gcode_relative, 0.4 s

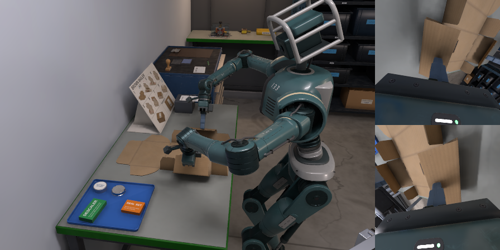R 426 -146 99, 0 52 -85, 0 -85 -52, 0. L 428 159 99, -1 -52 -86, 0 -86 52, 0. Base. Camera 251 1232 863, 16 -86 -48, -98 -17 -1

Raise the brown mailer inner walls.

T1 G91 G1 X7.3 Y32.3 Z26.0 A-9.1 B0.6 C-3.1 S0.0
T2 G91 G1 X-8.1 Y-41.0 Z24.8 A8.8 B0.6 C2.9 S0.3
